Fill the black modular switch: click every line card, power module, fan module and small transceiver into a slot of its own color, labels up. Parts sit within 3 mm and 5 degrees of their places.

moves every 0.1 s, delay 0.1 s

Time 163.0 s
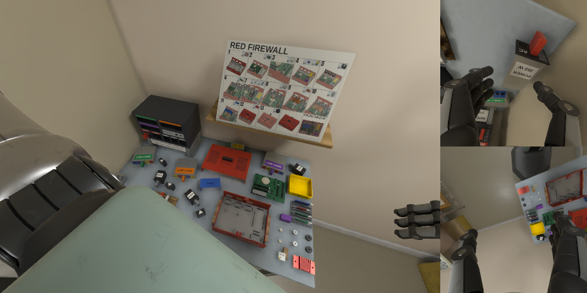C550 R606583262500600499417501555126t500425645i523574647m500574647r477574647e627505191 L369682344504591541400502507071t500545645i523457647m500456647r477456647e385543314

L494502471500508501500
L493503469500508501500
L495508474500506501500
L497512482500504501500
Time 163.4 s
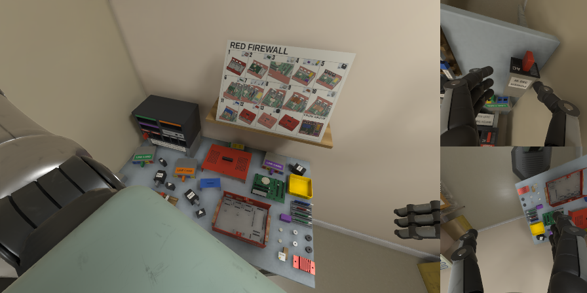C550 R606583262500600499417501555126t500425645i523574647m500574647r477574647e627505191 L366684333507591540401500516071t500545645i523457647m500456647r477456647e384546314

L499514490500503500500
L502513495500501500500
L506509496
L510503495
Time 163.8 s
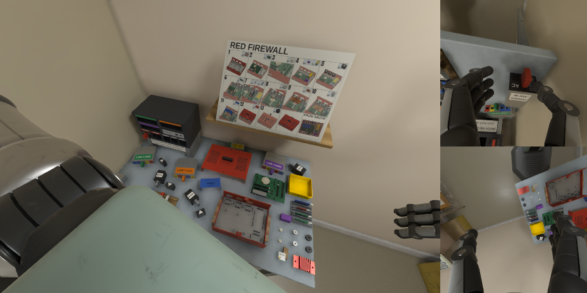C550 R606583262500600499417501555126t500425645i523574647m500574647r477574647e627505191 L366690328508592539402500520071t500545645i523457647m500456647r477456647e383554313

L512499494
L512499494
L512499495
L511499495
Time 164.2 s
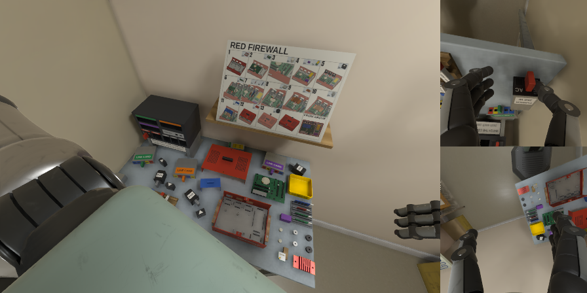C550 R606583262500600499417501555126t500425645i523574647m500574647r477574647e627505191 L371691327508592540402499520072t500546645i523457647m500456647r477456647e384553313

L507499497t500498500
L503497498
L500489499
L497481501t500498500
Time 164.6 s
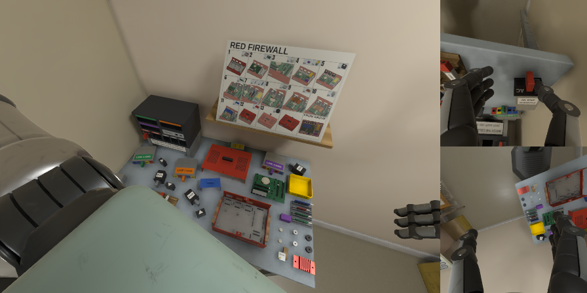C550 R606583262500600499417501555126t500425645i523574647m500574647r477574647e627505191 L373690326508592539402500520072t500546645i523457647m500456647r477456647e384552313

L495482510500497500500t500499500
L495488520500495499500
L494493528500494499500
L493495533500493499500
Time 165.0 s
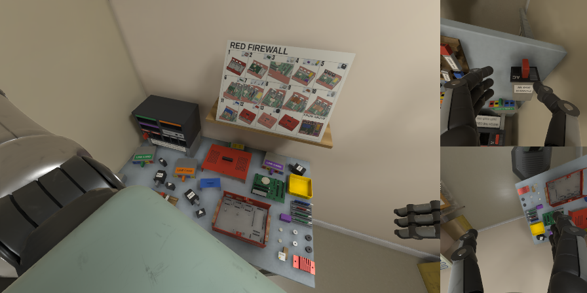C550 R606583262500600499417500555126t500425645i523574647m500574647r477574647e627505192 L372684331507592540401500517070t500544645i523457647m500456647r477456647e384546314

L494496529500493499500
L496497521500495500500
L498497512500497500500
hold
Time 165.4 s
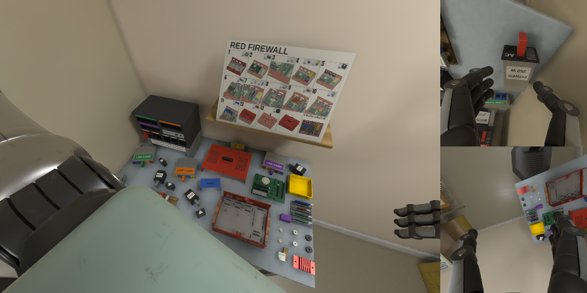C550 R606583262500600499417501555126t500425645i523574647m500574647r477574647e627505191 L369683344504592540400501507070t500544645i523457647m500456647r477456647e385543314

hold
L500499499
hold
hold
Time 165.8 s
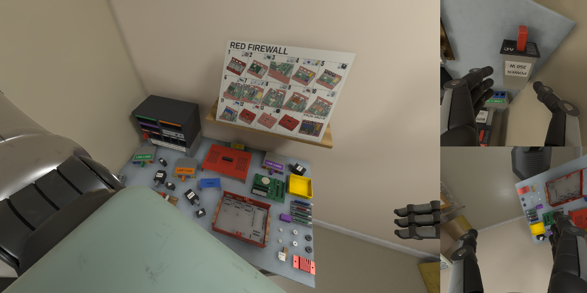C550 R606583262500600499417500555126t500425645i523574647m500574647r477574647e627505191 L369682345504592540400501506070t500544645i523457647m500456647r477456647e385543314

L501506498501501500500
L501513497501503500500
L500517497
L499517498
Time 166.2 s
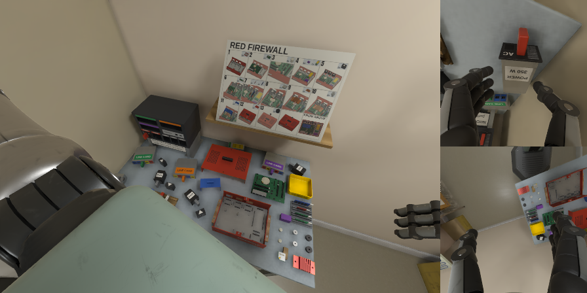C550 R606583262500600499417500555126t500425645i523574647m500574647r477574647e627505191 L369686344505591540400502509070t500544645i523457647m500456647r477456647e384546314

L500516498
L501513498
L500507498
L500502499
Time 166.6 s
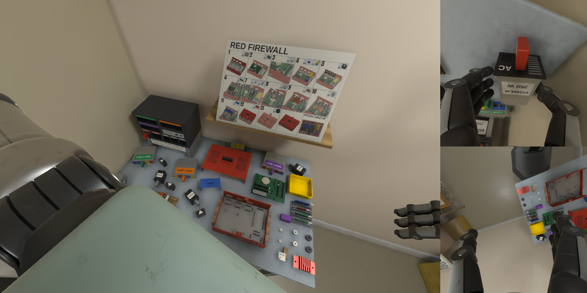C550 R606583262500600499417501555126t500425645i523574647m500574647r477574647e627505191 L369693344505591540400502509070t500544645i523457647m500456647r477456647e384553314

L500499499
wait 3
Lt500497500i500503500m500503500r500503500
L499499499t500495500i500505500m500505500r500505500
hold
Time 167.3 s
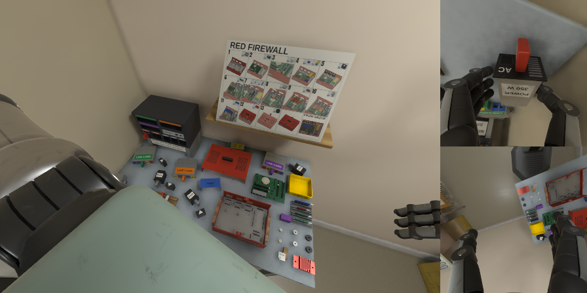C550 R606583262500600499417501555126t500425645i523574647m500574647r477574647e627505191 L369693344505591540400502509070t500544645i523457647m500457647r477457647e384554314

Lt500495500i500505500m500505500r500505500
Lt500495500i500505500m500505500r500505500
Lt500499500i500505500m500505500r500505500
Lt500501500i500505500m500505500r500505500
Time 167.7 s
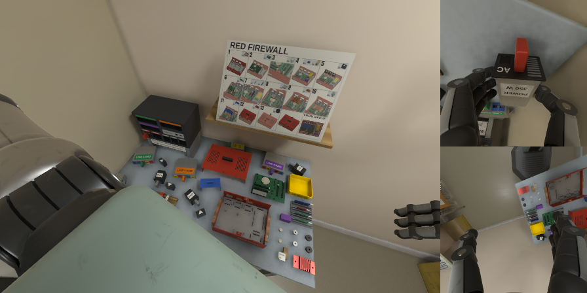C550 R606583262500600499417501555126t500425645i523574647m500574647r477574647e627505191 L369693344505591541400501509060t500540645i523463647m500463647r477462647e384554314

Lt500501500i500505500m500505500r500505500
Li500506500m500505500r500505500
Li500506500m500506500r500506500
Li500506500m500506500r500506500
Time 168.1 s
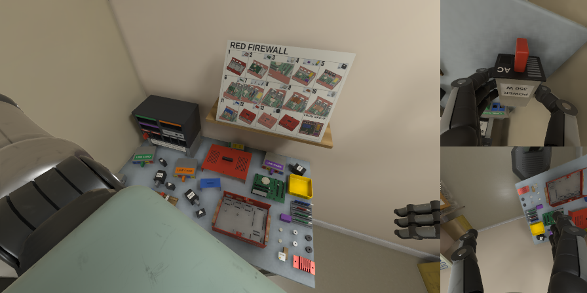C550 R606583262500600499417501555126t500425645i523574647m500574647r477574647e627505191 L369693344505591540400501509055t500540645i523468647m500468647r477468647e384554314

Li500501500m500501500r500502500
Lt500487498i500506498m500506498r500506498
Lt500473494i500512497m500512497r500511497
Lt500464489i500518495m500518495r500517495
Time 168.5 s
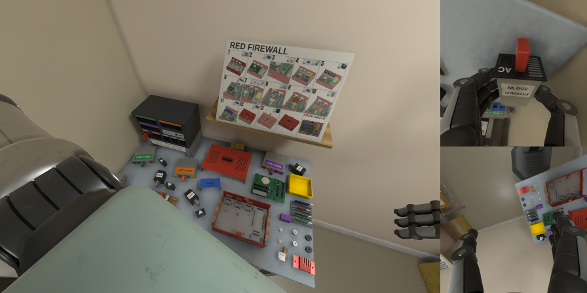C550 R606583262500600499417500555126t500425645i523574647m500574647r477574647e627505191 L369693344505591540400502509051t500540645i523471647m500471647r477471647e384554314

Li500518495r500517495
Lt500466489i500520495m500519495r500519495
L499498499i500520494
L500492499
L501480498
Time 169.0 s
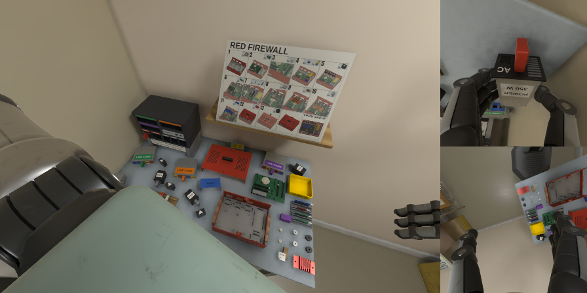C550 R606583262500600499417501555126t500425645i523574647m500574647r477574647e627505191 L369693344505591540400502509049t500538645i523471647m500471647r477471647e384553314

L503468500
L504460500
L511462507501502500500
L521471518501504500500
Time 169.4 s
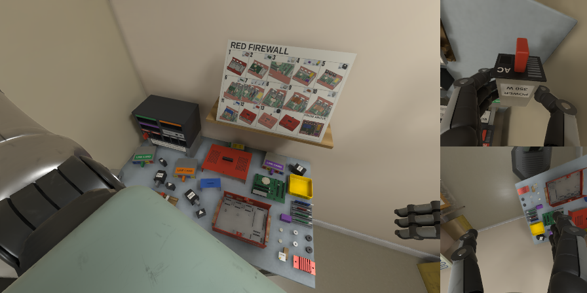C550 R606583262500600499417501555126t500425645i523574647m500574647r477574647e627505191 L370680344505591540400501509049t500538645i523471647m500471647r477471647e385543314

L530479528500505499500
L534484533500505500500
L536486535501506500500
L537485535501506500500
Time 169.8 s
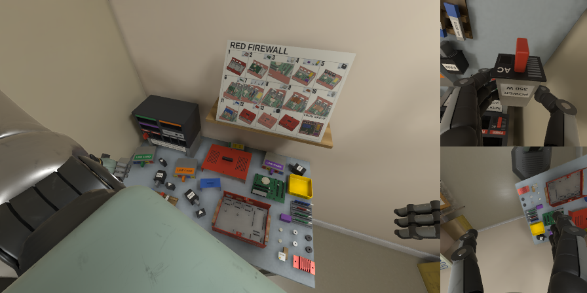C550 R606583262500600499417501555126t500425645i523574647m500574647r477574647e627505191 L383673357508591540401501517049t500538645i523471647m500471647r477471647e387532314

L537484535500506500500
L537485534500506500500
L537486535501506500500
L533488534501505500500
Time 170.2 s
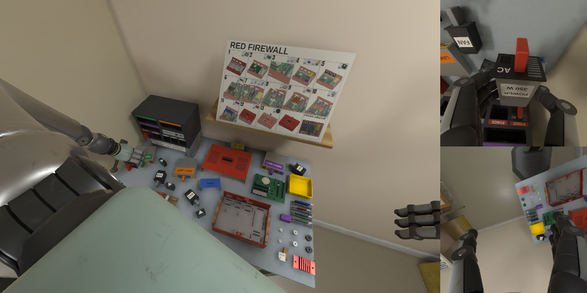C550 R606583262500600499417501555126t500425645i523574647m500574647r477574647e627505191 L399667373512591539403501526049t500538645i523471647m500471647r477471647e388530314

L525490530501504500500
L514494522
L506497514
L503497507
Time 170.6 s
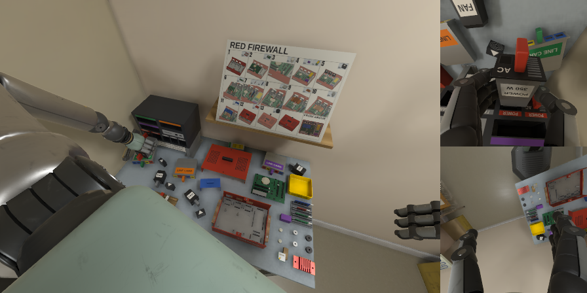C550 R605583262500600499417501555126t500425645i523574647m500574647r477574647e627505190 L408665386513591539405501530049t500538645i523471647m500471647r477471647e388535316

L502496503
L502497500
hold
L500497499500500500500
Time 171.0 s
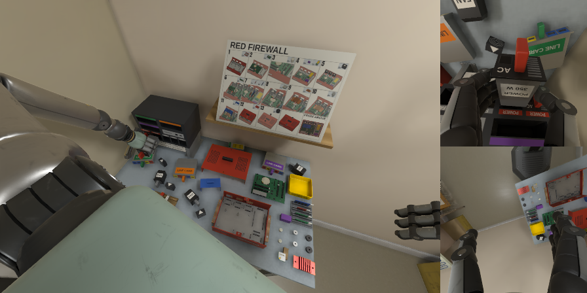C550 R606583262500600499417501555126t500425645i523574647m500574647r477574647e627505191 L408664388513591539405501530049t500538645i523471647m500471647r477471647e388535316

hold
hold
hold
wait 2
L501496497
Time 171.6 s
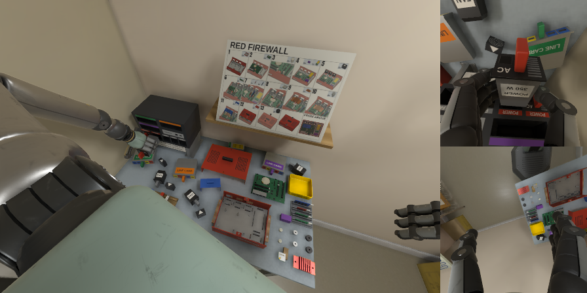C550 R606583262500600499417501555126t500425645i523574647m500574647r477574647e627505191 L408665388513591539405501530049t500538645i523471647m500471647r477471647e388535316

hold
hold
hold
L503498502500501500500
L506498506
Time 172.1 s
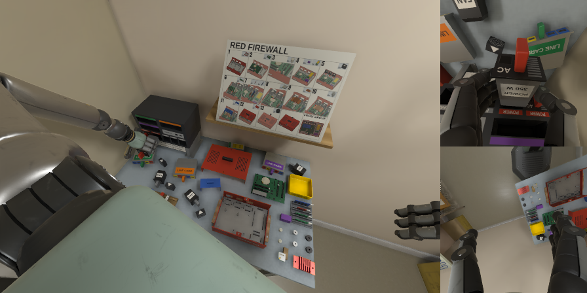C550 R606583262500600499417501555126t500425645i523574647m500574647r477574647e627505191 L408664387513591539405501530049t500538645i523471647m500471647r477471647e388535316

L506498508
L504497508
L504497508
L505496510
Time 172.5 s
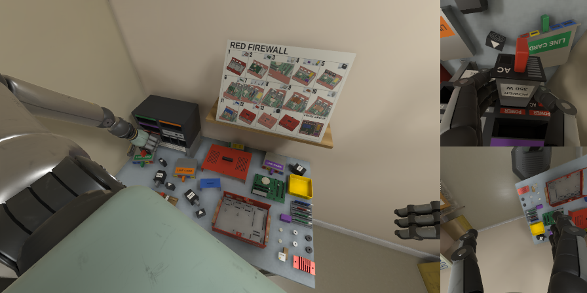C550 R606583262500600499417501555126t500425645i523574647m500574647r477574647e627505191 L410665391514591539405501531049t500538645i523471647m500471647r477471647e388538317

L505497512501501500500
L505497514
L504497509
hold
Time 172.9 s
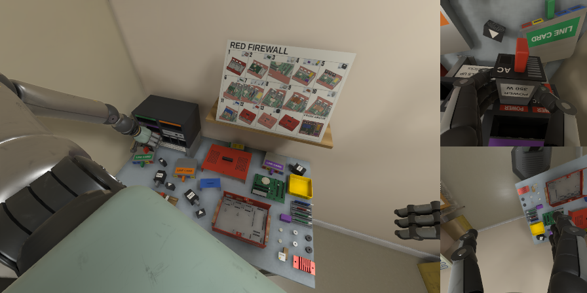C550 R606583262500600499417501555126t500425645i523574647m500574647r477574647e627505191 L412665397514591539405501532049t500538645i523471647m500471647r477471647e388543318

hold
hold
L500498497t500474493i500515496m500515496r500514496
Lt500491499i500505499m500505499r500505499
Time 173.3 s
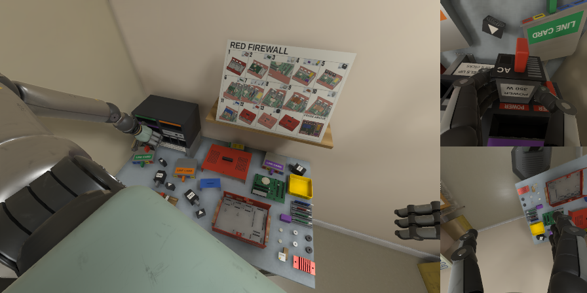C550 R606583261500600499417501555126t500425645i523574647m500574647r477574647e627505190 L413664398514591539405501532049t500538645i523471647m500471647r477471647e388543318

Lt500501500i500499500m500499500r500499500
hold
L501498499i500499500m500499500r500499500
Lt500500499i500499500m500499500r500499500
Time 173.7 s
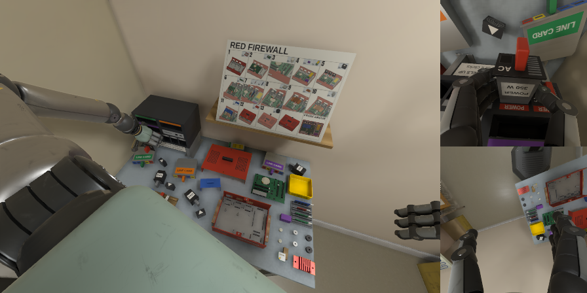C550 R605583262500600499417501555126t500425645i523574647m500574647r477574647e627505191 L412665398514591539405501532053t500540645i523470647m500470647r477470647e388544318

Lt500502500i500497500m500497500r500497500
Lt500506500i500492500m500492500r500492500
Lt500510500i500488500m500488500r500488500
Lt500507500
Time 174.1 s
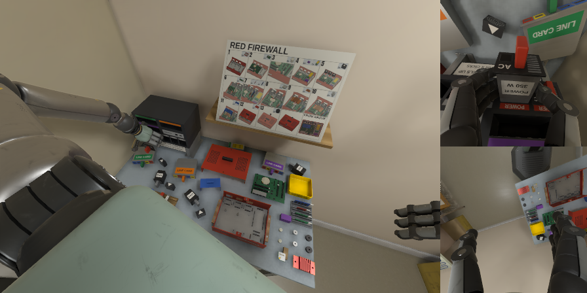C550 R605583262500600499417501555126t500425645i523574647m500574647r477574647e627505191 L413665398514591539405501532058t500542645i523467647m500467647r477467647e387544318

Lt500503501
Lt500499501
L499498496t500497500
L496498487t500497500
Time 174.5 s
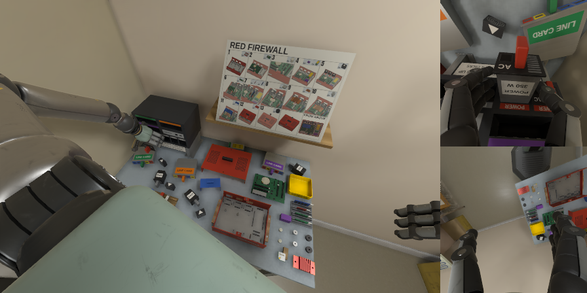C550 R605583262500600499417501555126t500425645i523574647m500574647r477574647e627505191 L413665398514591539405501532073t500548645i523457647m500457647r477457647e387544318

L493498477t500497500
L491498469t500498500
L489498464
L490499463
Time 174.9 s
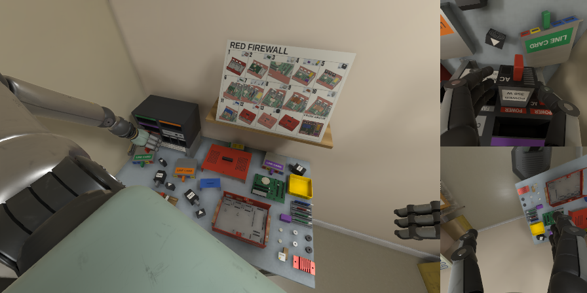C550 R605583262500600499417501555126t500425645i523574647m500574647r477574647e627505191 L410664390514591539405501532071t500545645i523457647m500457647r477457647e388537317

L494499464501501499500
L504500471505505498500
L512500477507508498500
L516500484507508498500
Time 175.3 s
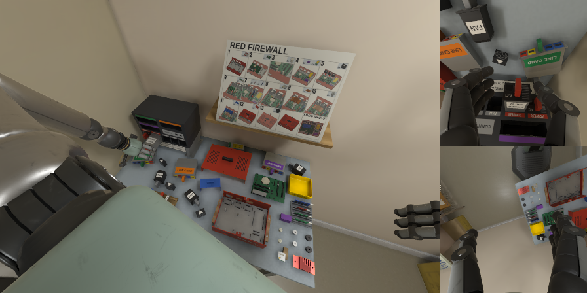C550 R605583262500600499417501555126t500425645i523574647m500574647r477574647e627505191 L408664376516589542406501535070t500545645i523457647m500457647r477457647e388530315

L514500490506506498500
L511500497504504498500
L508499505502502499500
L507498513501501500500
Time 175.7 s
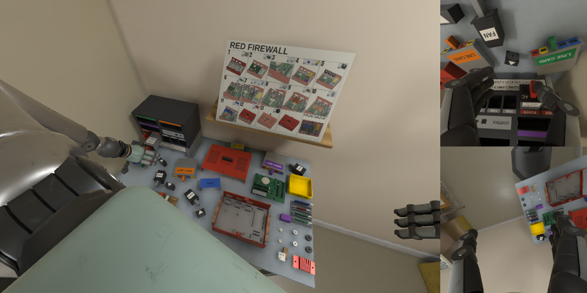C550 R605583262500600499417501555126t500425645i523574647m500574647r477574647e627505191 L414665372523585547410500543070t500545645i523457647m500457647r477457647e388531314

L507498518
L510497526
L510499528
L510499528
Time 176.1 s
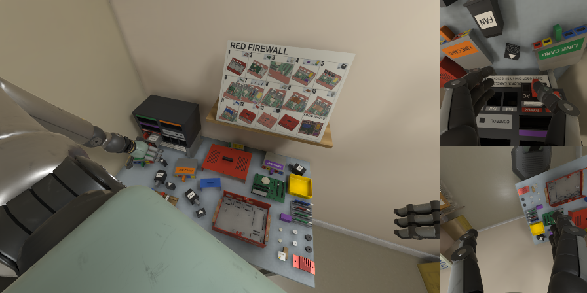C550 R606583262500600500417500555126t500425645i523574647m500574647r477574647e627505192 L417664379523585548410500543070t500544645i523457647m500457647r477457647e388533316

L509498525
L507497520t500501500
L505497515
L505498511
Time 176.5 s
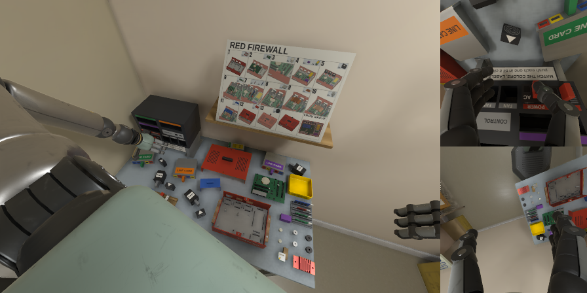C550 R605583262500600499417501555126t500425645i523574647m500574647r477574647e627504191 L420664390523585548410500544070t500544645i523457647m500457647r477457647e387538316

L505498511
L506498514
L507498517
L507498517
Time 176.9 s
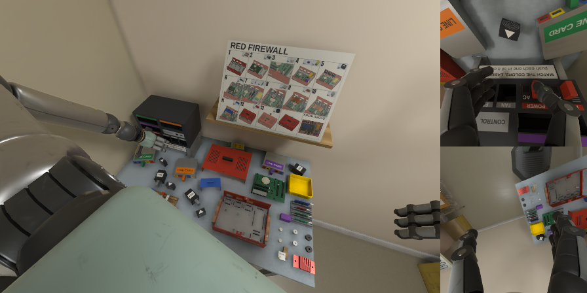C550 R606583262500600500417500555126t500425645i523574647m500574647r477574647e627505193 L421664394522586547409500542069t500543644i523457647m500457647r477457647e387541318

Lt500503501
hold
Lt500504501
L507498513t500505502
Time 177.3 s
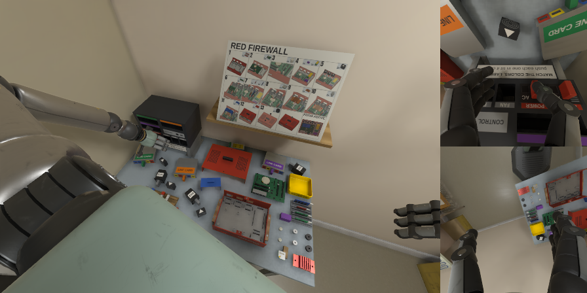C549 R606583262500600500417500555126t500425645i523574647m500574647r477574647e627505193 L421664395520586547409499540068t500542644i523457647m500457647r477457647e387542319

L504498504t500510501i500496500m500496500r500496500
L499498494t500514501i500492500m500492500r500492500
L491500483501503499500t500518500i500489500m500489500r500489500
L483502474498499500500t500521499i500488500m500488500r500488500
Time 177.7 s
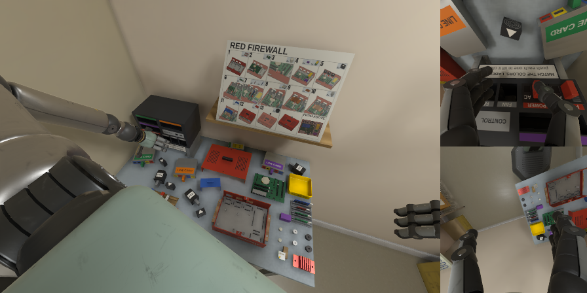C550 R606583262500600500417500555126t500425645i523574647m500574647r477574647e627505192 L421664392522585548409500542076t500547645i523454647m500454647r477454647e387540317

L478505477496494500500t500512499i500488500m500488500r500488500
L475507486494490501500t500508499i500489499m500489499r500489499
L473510495492487502500t500507500i500489500m500489500r500489500
L473512501491486502500t500510500i500489500m500489500r500489500
